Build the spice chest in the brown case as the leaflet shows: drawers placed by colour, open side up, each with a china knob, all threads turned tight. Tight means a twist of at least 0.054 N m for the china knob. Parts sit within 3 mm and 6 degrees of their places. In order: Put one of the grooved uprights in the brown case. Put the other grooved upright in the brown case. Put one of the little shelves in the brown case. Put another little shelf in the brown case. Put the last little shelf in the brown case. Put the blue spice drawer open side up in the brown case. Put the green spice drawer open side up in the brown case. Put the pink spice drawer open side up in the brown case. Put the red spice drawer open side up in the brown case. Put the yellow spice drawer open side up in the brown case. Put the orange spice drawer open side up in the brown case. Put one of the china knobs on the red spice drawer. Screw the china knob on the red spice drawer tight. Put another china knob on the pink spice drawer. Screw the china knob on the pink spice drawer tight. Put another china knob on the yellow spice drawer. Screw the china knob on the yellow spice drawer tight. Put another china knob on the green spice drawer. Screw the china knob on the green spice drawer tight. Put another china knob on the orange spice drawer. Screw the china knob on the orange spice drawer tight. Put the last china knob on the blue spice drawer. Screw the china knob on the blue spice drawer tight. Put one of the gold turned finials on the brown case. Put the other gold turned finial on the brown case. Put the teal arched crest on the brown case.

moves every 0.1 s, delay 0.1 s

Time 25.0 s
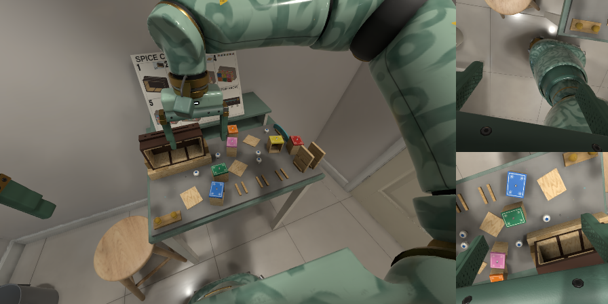C548 R483567318498600494404496471110e557509319 L419558269500600500596500526110e368515219 E484548

R489505478488497509500
R487503474486496512500
R486501471483496514500
R485498470481497515500
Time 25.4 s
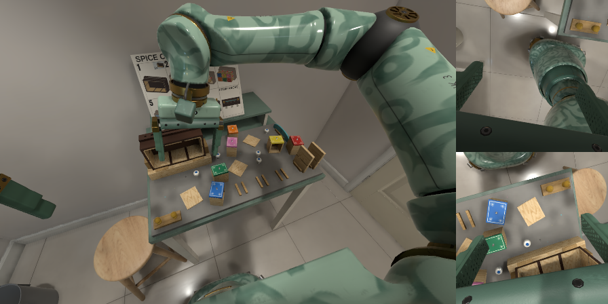C548 R478569308484596476408476469110e559517322 L419558269500600500596500526110e368515219 E484548

R484493469479498517500e510534506
R485487469477499519500e512535504
R487482471476500520500
R489476476474502521500
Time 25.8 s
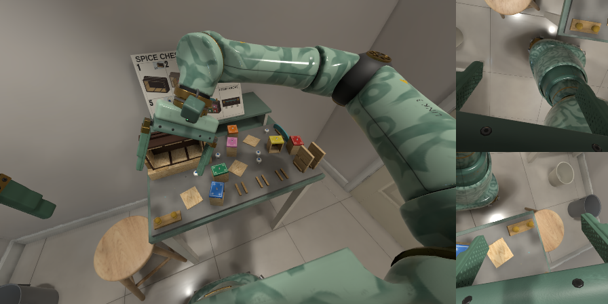C548 R472566296465580451417450476110e563531324 L419558269500600500596500526110e368515219 E484548

R491471482473505522500
R494466490472507523500
R499463499471510523500
R505461510470512522500
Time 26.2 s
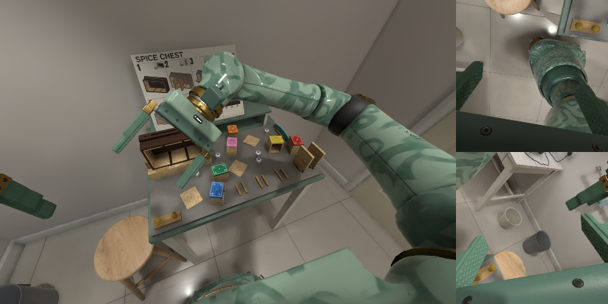C548 R467553288439536429440420511110e570550323 L419559269500600500596500526110e368515219 E484548

R511462521470515522500
R516466531469517521500e528546475
R523472540469519519500
R530478548469522516500
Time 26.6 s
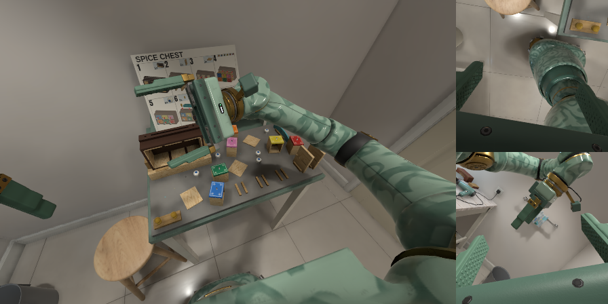C548 R473537298421485441473422556110e580570315 L419558269500600500596500526110e368515219 E484548

R536487554469523514500
R541497557470523512500e531531460
R545507557470524509500e532524458
R550516555471525506500e533519455
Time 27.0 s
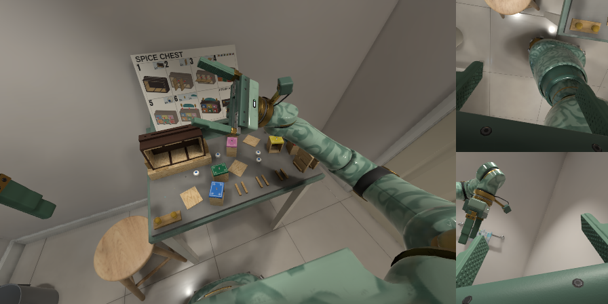C548 R486533318414455478505448585110e593584300 L419558269500600500596500526110e368515219 E484548

R553524550472524503500e531514454
R555530545473523501500e530508455
R556530540475523500500e527504456
R559528535478524500500e523502457
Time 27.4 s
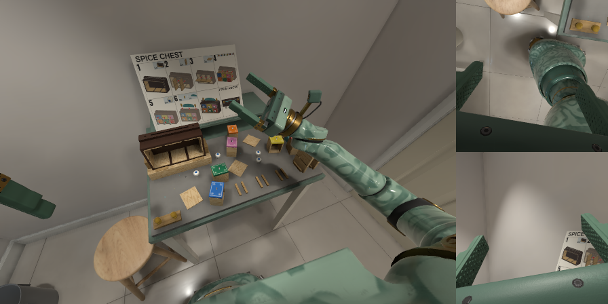C548 R508542340417452528538486591110e607590281 L419558269500600500596500526110e368515219 E484548

R562527530480524498500
R562528523482523496500
R560528516483521494500
R556528510483518493500e516489464
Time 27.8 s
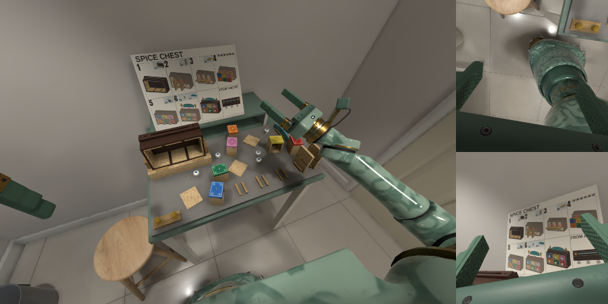C548 R533554353431469565566509574110e617588263 L419558269500600500596500526110e368515219 E484548

R551527504484516492500
R547526498484514490500e514485470
R542524495485512490500e513483474
R537522492486510490500e511482477
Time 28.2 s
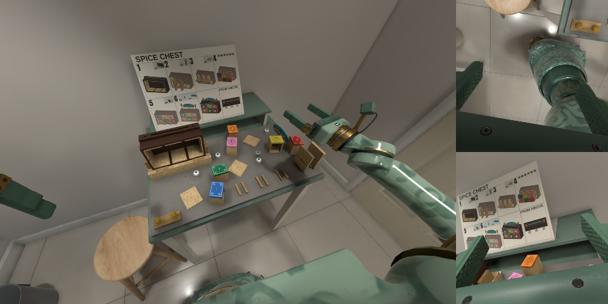C548 R557567354448498585584515552110e624582249 L419558268500600500596500526110e368515219 E484548

R532518490487509489500e510481480
R527516488487507489500e509481484
R523514487488505490500e508481486
R520513487489504491500e508481487
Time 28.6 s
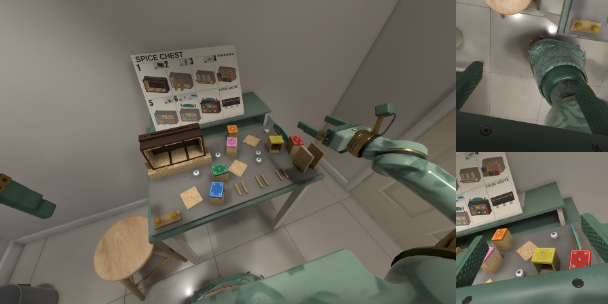C548 R570575350459522589591510539110e629574240 L419558269500600500596500526110e368515219 E484548

R516511488491503491500e507482490
R514509488491502492500e506483492
R511507489492501493500
R508506491494500494500
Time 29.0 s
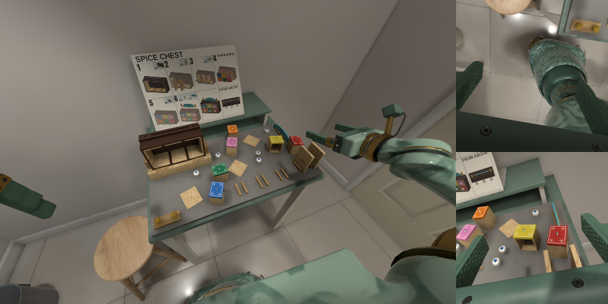C548 R576579345466538586594504535110e631566236 L419558269500600500596500526110e368515219 E484548

R506505493495500495500
R505503494496500496500
R503502495497500497500
R502501497
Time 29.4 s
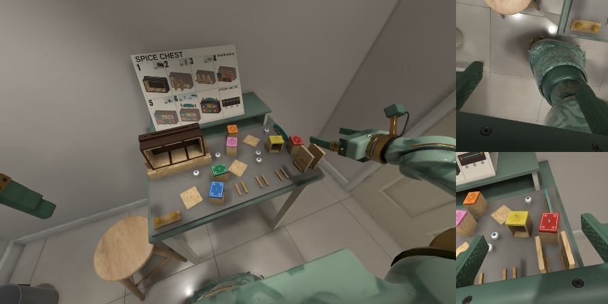C548 R579581342469546583594500535110e633562234 L419558269500600500596500526110e368515219 E484548

hold
hold
R501502501500500500460
R505512506500500500460
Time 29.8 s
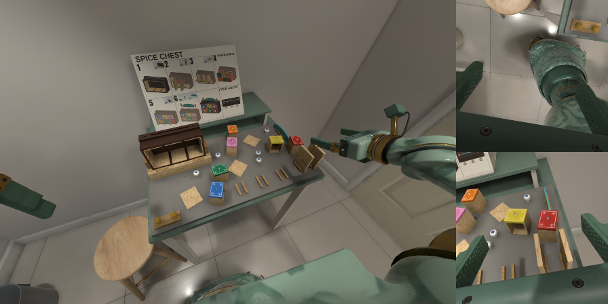C548 R579581341469547583594500535110e633561234 L419558269500600500596500526110e368515219 E484548

R510524511500500500460
R512534511500501500460
R511539507500501500467
R506537497500500500500
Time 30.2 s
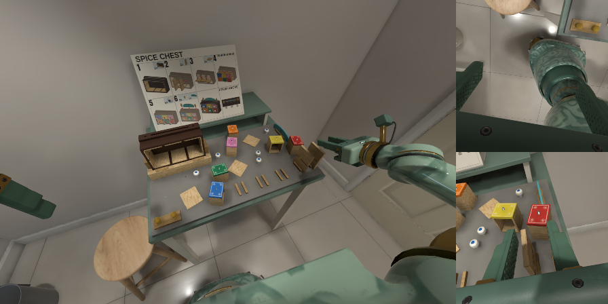C548 R583593345470547583594500534032e633562235 L419558269500600500596500526110e368515219 E484548

R501532488
R496524478
R493518472e487514471
R492512473
